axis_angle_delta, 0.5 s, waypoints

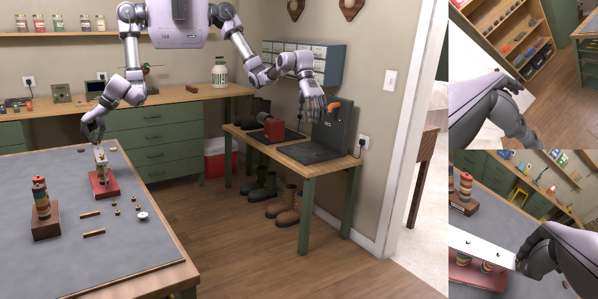R 470 -366 172, 0 0 -100, 6 -100 0, 4, tips 14 35 123, 21 51 124, 5 58 125, -12 42 56, -28 39 51. L 593 425 254, 0 0 -100, -100 0 0, 96, tips 15 12 123, 26 -105 124, 5 -106 125, -16 -106 122, -40 -102 103. Base. Camera 1714 -135 584, -91 20 -36, 21 98 0

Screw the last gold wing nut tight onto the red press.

right position: -0.1 0.4 1.8; rotation: 0.00 0.00 1.00 54.8; gripper: 1.3; thumb: 0.0 -0.5 0.1; index: 0.1 0.9 0.1; middle: 0.0 0.5 0.1; ring: 0.0 -0.1 0.4; little: 0.0 -0.1 0.3
left position: 0.0 0.0 0.0
base: 0.0 0.0 0.0
